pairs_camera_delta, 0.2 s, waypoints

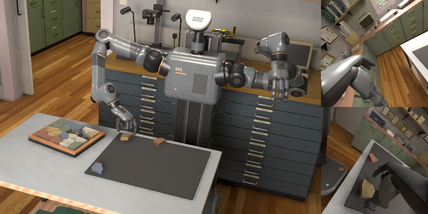R -171 119 1937, -5 91 42, 89 23 -40, 46, tips 17 4 124, 27 89 125, 6 44 75, -13 40 67. L 469 -57 1622, -6 90 42, 1 -42 91, 96, tips 17 13 122, 29 -106 123, 6 -107 125, -18 -107 121. Base. Camera 990, 6 -90 -42

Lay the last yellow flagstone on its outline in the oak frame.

R: position x=-1 y=+8 z=+2 rotation rx=-0.1 ry=-0.2 rz=-0.2 grip=-11 thumb thumb_x=+0 thumb_y=+7 thumb_z=+0 index index_x=+0 index_y=-8 index_z=+0 middle middle_x=+0 middle_y=+0 middle_z=-1 ring ring_x=+0 ring_y=+0 ring_z=+0 | L: position x=+0 y=+0 z=+0 | base forward=+0 left=+0 turn_left=-0.1
